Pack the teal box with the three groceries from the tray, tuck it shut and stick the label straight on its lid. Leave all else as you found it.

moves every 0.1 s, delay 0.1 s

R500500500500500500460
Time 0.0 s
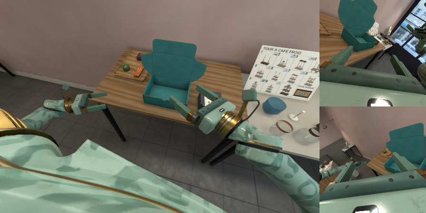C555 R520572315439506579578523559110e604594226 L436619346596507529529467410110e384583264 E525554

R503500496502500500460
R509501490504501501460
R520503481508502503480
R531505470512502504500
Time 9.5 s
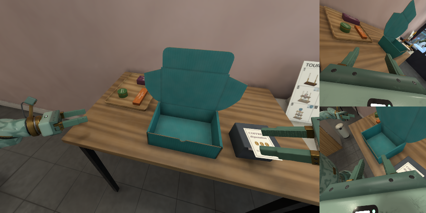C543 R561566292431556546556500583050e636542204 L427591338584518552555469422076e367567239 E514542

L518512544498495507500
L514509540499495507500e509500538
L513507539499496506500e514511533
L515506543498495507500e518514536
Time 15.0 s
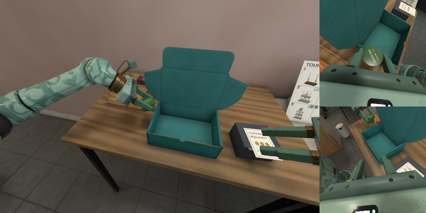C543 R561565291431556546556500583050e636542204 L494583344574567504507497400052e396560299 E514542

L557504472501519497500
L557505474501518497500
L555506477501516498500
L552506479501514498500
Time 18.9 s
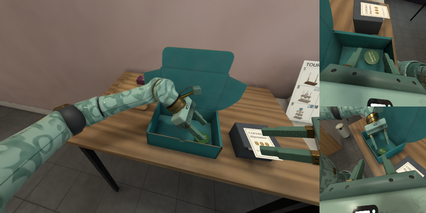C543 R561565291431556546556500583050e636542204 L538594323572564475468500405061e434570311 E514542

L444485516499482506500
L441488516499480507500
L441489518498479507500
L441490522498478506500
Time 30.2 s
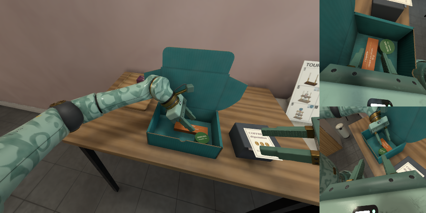C543 R561566291431556546556500583050e636542204 L534599334568572485478500403051e432566312 E514542

L464469480500486499500
L460472479500485499500
L460472479499485499500
L462474480499485500500
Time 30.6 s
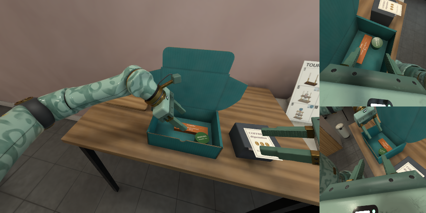C543 R561566291431556546556500583050e636542204 L520585326570571498496501400070e414562309 E514542

L466477482499487500500
L475483486500491500500
L484490491500494500500
L493495496
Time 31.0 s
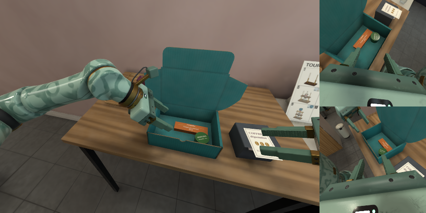C543 R561566291431556546556500583050e636542204 L507576319570571510514501401070e399557303 E514542

hold
hold
hold
hold
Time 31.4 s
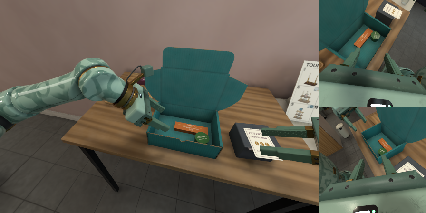C543 R561566291431556546556500583050e636542204 L504575318570571513518501402070e397556301 E514542

B500504494
B499511483
B499520470
B499528459
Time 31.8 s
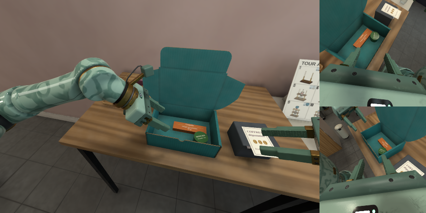C543 R561566291431556546556500583050e637542205 L504575318569571513518500402070e397556300 E514542

B500535449
B500540440
B500544432
B500548427
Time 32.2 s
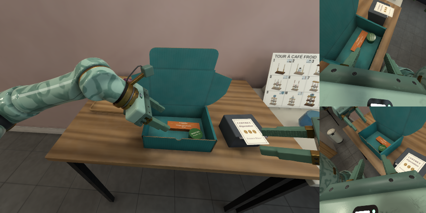C543 R561566291431556546556500583050e636542204 L504575318570571513518501402070e397556302 E514542

B500551424
B500552423
L499500500 B501551424
B501549426
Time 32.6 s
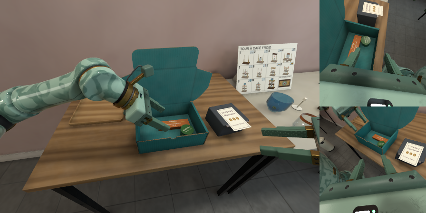C543 R561565291431556546556500583050e639542208 L504575318570571513518501402070e398556298 E514542

B500546430
B500542436
B500537444
B499531454
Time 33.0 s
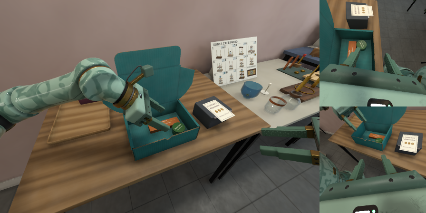C542 R561565291431556546556500583050e638542207 L504575318570571513518501402070e397556299 E514542

B499523466
B499515478
B500507489
hold
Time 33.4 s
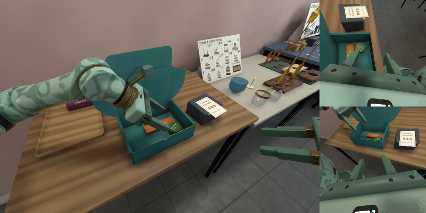C543 R561566291431556546556500583050e637542205 L504575318570571513518500402070e398556301 E514542

hold
hold
hold
R500498501497502501480 L493498499
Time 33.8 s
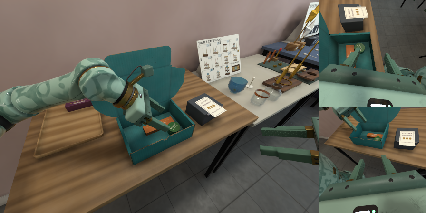C543 R561566291431556546556500583050e636542204 L504575318570571513518500402070e397556301 E514542

R501496504492505504500 L485496499500499501500
R502493507486509507500 L472492498500498501500
R503491510480513509500 L460489497499498502500
R502490511477515510500 L451488496499497502500
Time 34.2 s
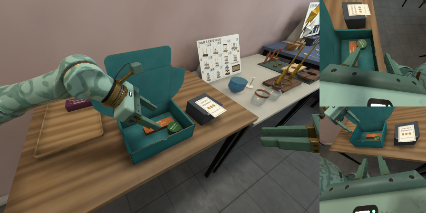C543 R562564294431558544563517576030e636543207 L495572317569571514520501402070e392554298 E514542

R503489512476516510500 L447488495499497502510
R503489512475515511500 L447489495499497503500
R503488512475515511500 L447491494499497503500
R503488513476516511500 L446494492499497503500
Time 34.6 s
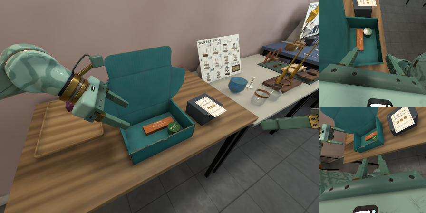C543 R563559299431562538572552547030e636543216 L473567315565574517524500403080e375546280 E514542

R503488512476516511500 L445497491499497503500
R503488512475516511500 L446503492499497503500
R503489512475516511500 L449511497499496503500e491478449
R502488513475516511500e496493517 L453516511499497502500e496490469
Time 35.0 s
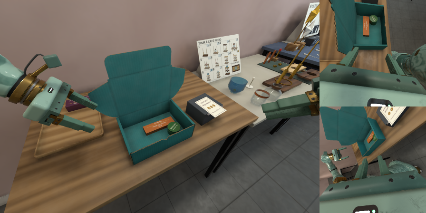C543 R565554305429563531567574506030e635543225 L450568312561577519529500404080e365534255 E514542

R502488513475516511500 L457517526499497502500
R502488513476516510500 L460517535499497503500
R503488513476516511500 L463517538499497503500
R503487512476516511500 L465516540499497502500
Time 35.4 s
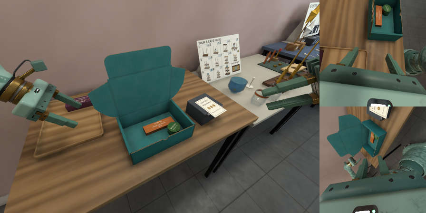C543 R566549310425561525551578463030e633540232 L432575323558579521533500406080e364532248 E514542

R503487512475516511500 L466516541499498502500
R502487513475516511500 L467515543500498502500
R502487513476516511500 L468515544500497502500
R502488513476515511500 L470515544500497502500
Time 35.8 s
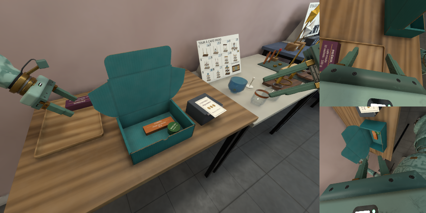C543 R567544315421557522529566431030e631538238 L419580338557580521536500407080e365537258 E514542

R503487513475516511500 L470515544500498503500
R503487513476516511500 L470515545500498503500
R503487513476516511500 L470514545500497502500
R503488513477515511500 L473513543500497502500
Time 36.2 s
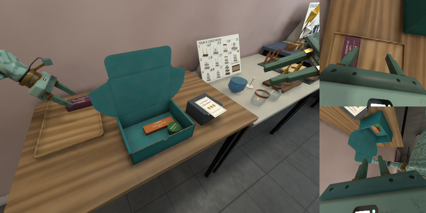C543 R568538321416551521497534406030e628537243 L403588359553581522539500408080e371545273 E514542

R502488512478514510500 L476512539
R502491509483511508500 L483509528500498502500
R501494506490507505500 L490505518
R501496502496503502500 L495501509
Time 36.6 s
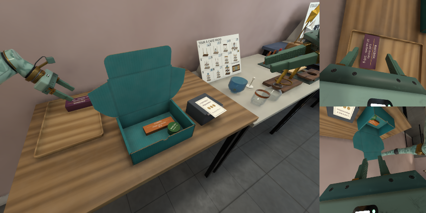C543 R569534326414546522477504403030e626535247 L394592373552582523541500409080e382550289 E514542

hold
R500500499500500500500
hold
hold
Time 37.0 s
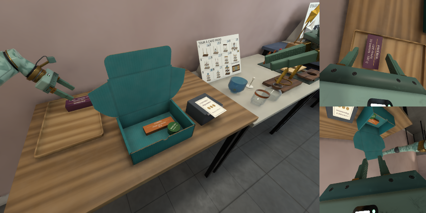C543 R569533327414545523475501403030e626535248 L393592375551583524541500409080e385549292 E514542

hold
R500499499
hold
R500499498
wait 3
L501504499500500500497
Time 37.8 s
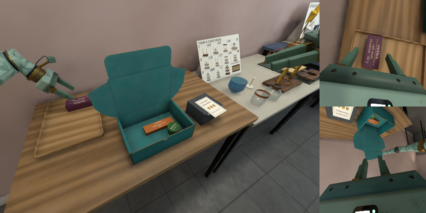C543 R569533326414545523475502403030e626535247 L393592375551583524542500409080e385549292 E514542

L503509499
L505517499500499500500
L506522500
L507522501500499500500
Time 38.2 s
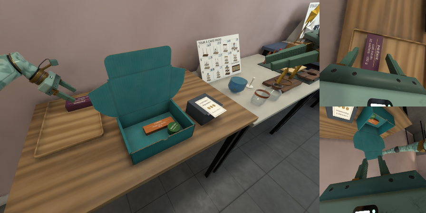C543 R569533326414545523475502403030e626535247 L394595375551583524542500409080e385551292 E514542

L508519502500499500497
L506513502500499500496
L504507501501500500497
L502504500501500500497
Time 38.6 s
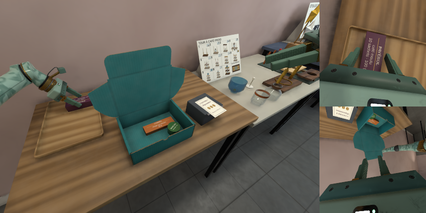C543 R569533326414545523475502403030e626535247 L397605376550583524543500410073e386555292 E514542

L500502500500500500497
L499501500500500500497
L500500500500500500497
L500499499500500500497
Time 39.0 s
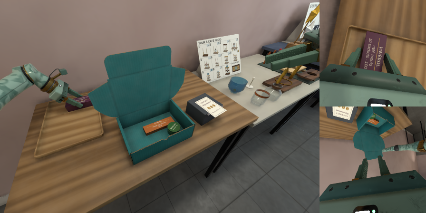C543 R569533326414545523475502403030e626535247 L398606376550583525543501410067e386556292 E514542

L500499499500500500497
L499499499500500500497
L500499500500500500497
L500499500500500500497
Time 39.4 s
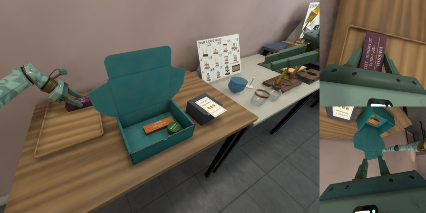C543 R569533326414545523475502403030e626535247 L398606376550583525543501410061e386556292 E514542

L500500499500500500497
L500500499500500500497
hold
L500499500500500500497
L500494500500500500497
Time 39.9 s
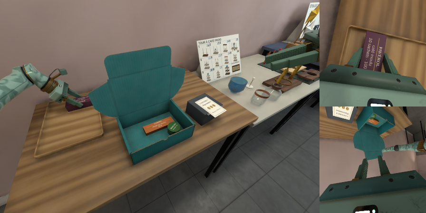C543 R569533326414545523475502403030e626535247 L398606376550583525543501410057e386556292 E514542

L500487498
L500475492500500500497
R500499499 L500465483499501501500
L501461469498501502500
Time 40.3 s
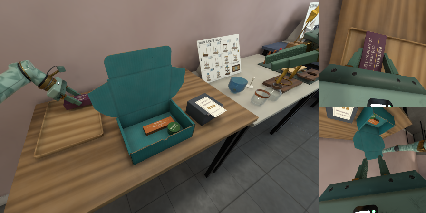C543 R569533326414545523475502403030e626535247 L398601375550583525543501410057e384554290 E514542

L502462457497502503500
L502464450496502503500
L502464449496502503500
L503464449496502503500
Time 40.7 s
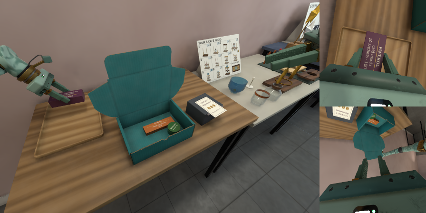C543 R569533327414545523475502403030e626535247 L398585359547586521542499409057e372545276 E514542

L505465449496502504500
L509466450496502503500
L515467451496502503500
L523470453496502503500e495491477
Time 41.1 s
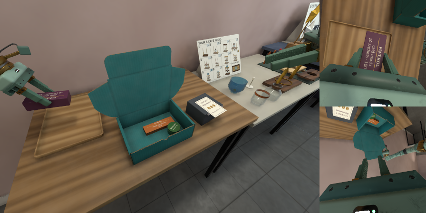C543 R569533327414545523475502403030e626535247 L401571337542589515540497408057e366537260 E514542

L532474457497502502500e497496484
L541480463498502502500e499499494
L548486468e500503503
L554492476e503505516
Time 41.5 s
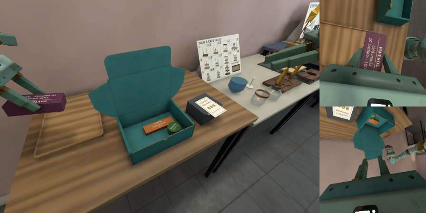C543 R569533327414545523475502403030e626535247 L414560319539592511538495408057e364534252 E514542

L557497483500500500500
L559503489500499499500
L559508494501499498500
L559513499502499497500
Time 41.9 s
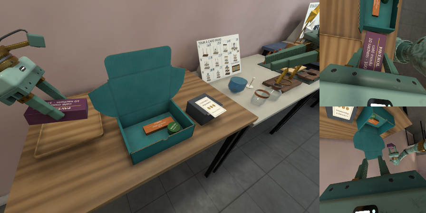C543 R569533327414545523475502403030e626535247 L438559312538592511539495408057e367537263 E514542

L558516503503499496500
L557520507503498495500
L556524511504498495500
L553528514504498495500
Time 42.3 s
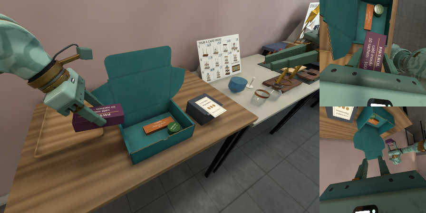C543 R569533327414545523475502403030e626535247 L462566313541590515541497409057e376543282 E514542

L550529517504497494500
L546530518505497494500
L541529518505497494500
L531522514503498495500
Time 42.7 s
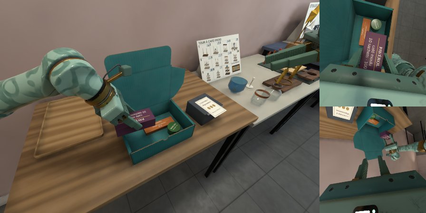C543 R569533327414545523475502403030e626535247 L483579320546586522544500410057e390554296 E514542

L519514509502499497500
L509506505502499498500
hold
hold
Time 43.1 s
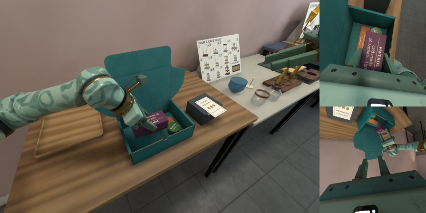C543 R569533327414545523475502403030e626535247 L492586325549583526546501411057e396560300 E514542

hold
L501504499
L502509498
L503518497
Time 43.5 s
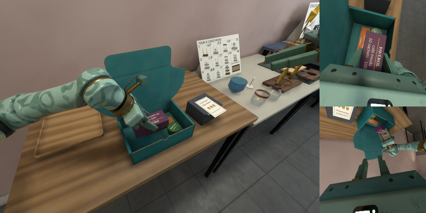C543 R569533327414545523475502403030e626535247 L493587325550583527546501411057e396560300 E514542

L504525496
L504528497
L503527498
L501523498
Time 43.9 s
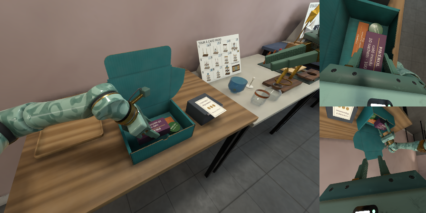C543 R569533327414545523475502403030e626535247 L494597324550583527546501411057e397565298 E514542

L500518498e498505496
L500512499
L499507500
hold
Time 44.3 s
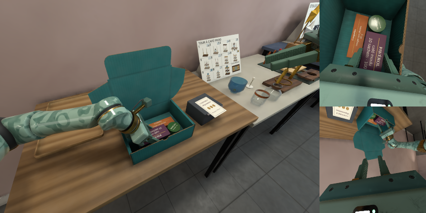C543 R569533327414545523475502403030e626535247 L495606323550583527546501411057e397569297 E514542

L500501499500500500512
L500500499
hold
hold
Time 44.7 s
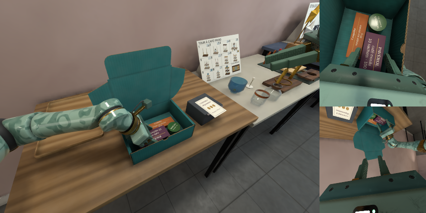C543 R569533327414545523475502403030e626535247 L495607324550583527546501411069e397569296 E514542

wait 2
L500496500
L500490500
L499479500
L499469501500501499497
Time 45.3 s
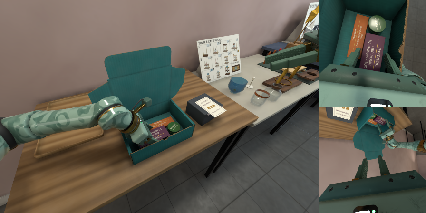C543 R569533327414545523475502403030e626535247 L495605324550583527546501411069e397568297 E514542

L504460499501505497500
L510454496502510494497
L517454490503516491500
L522458485504519489497
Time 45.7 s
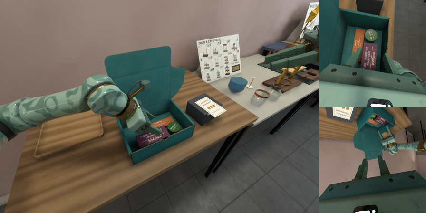C543 R569533327414545523475502403030e626535247 L497587323557579523537500407063e397562299 E514542

L519469486503516491500
L512480490502511494497
L506491495
L502497498500501498497
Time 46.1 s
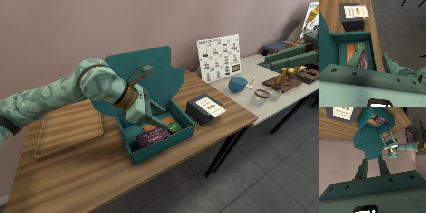C543 R569533327414545523475502403030e626535247 L504575318569571513517501401057e399560301 E514542

hold
L499500499500500500497
hold
L500499500500500500497
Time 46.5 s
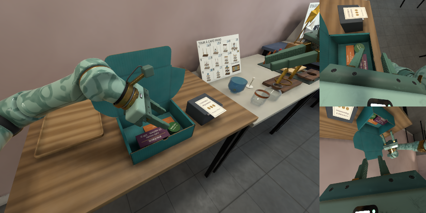C543 R569533327414545523475502403030e626535247 L505575317570570512517501401051e399561301 E514542

L500499500 B500496505
L500500500500500500497 B501490515
L500500499 B502481528
L501500499500500500497 B503474539
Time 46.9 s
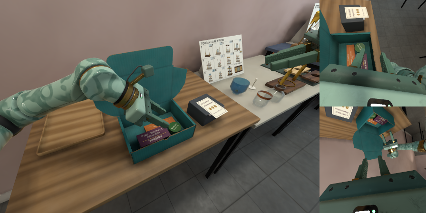C543 R569533327414545523475502403030e626535246 L505575318570570512517501401045e399561302 E514542

L501499499 B504467550
L500499499500500500497 B504461559
B505456566
L500500499500500500497 B506451572
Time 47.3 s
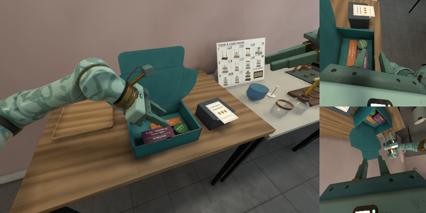C543 R569533327414545523475502403030e625535244 L504575317570570512517501401039e399561304 E514542

L501500500 B507449575
L501500500500500500497 B507448577
B507449578
L499499500500500500497 B507450576
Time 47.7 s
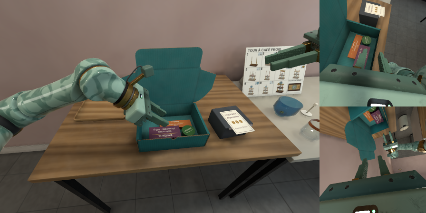C543 R569533327414545523475502403030e625535244 L505575317570570512517501401033e399561305 E514542

B507453571
L500500500 B506456566
B505461558
B503467549
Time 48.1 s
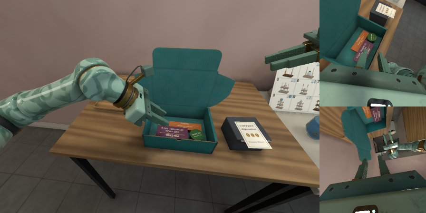C543 R569533327414545523475502403030e625535245 L504575318570570512517501401030e399561304 E514542

B502474538
B502482527
B501490515
hold
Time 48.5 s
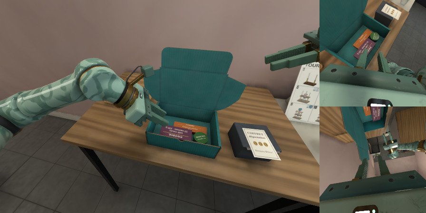C543 R569533327414545523475502403030e626535247 L504575318570570512517501401030e399561302 E514542

hold
hold
hold
R497501505 L505503498500503500500
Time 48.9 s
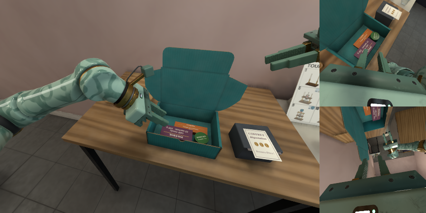C543 R569533327414545523475502403030e626535247 L505575318570570512517501401030e399561301 E514542

R492502512 L511507495500506500500
R485504525 L520515492500512500500
R480506534 L528521489500517500500
R477507536 L533524487500520500500
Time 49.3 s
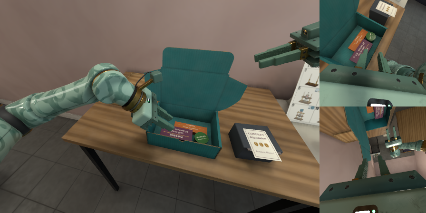C543 R565535334414545522476501403030e623535253 L511580315571571503503501400030e403563303 E514542

R476508531 L532524486501519500500
R474510522 L528525488501515499500
R473512513 L521525491500510499500
R473513508 L515524494500506500500
